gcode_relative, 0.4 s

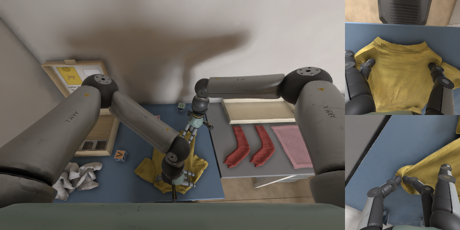R 526 -128 854, 0 -1 -100, -77 64 -1, 0, tips 0 -11 145, 23 87 141, 0 6 145, -23 87 141. L 259 -1 837, 0 1 -100, 0 100 1, 122, tips 0 70 145, 23 -100 131, 0 -69 146, -23 -100 132. Base. Head 0 52. Camera 130 -1 1506, 61 0 -79, 0 -100 0

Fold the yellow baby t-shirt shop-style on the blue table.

T1 G91 G1 X-1.9 Y-5.4 Z-2.1
T2 G91 G1 X0.0 Y-0.1 Z0.8 A0.0 B0.0 C0.0 S120.0
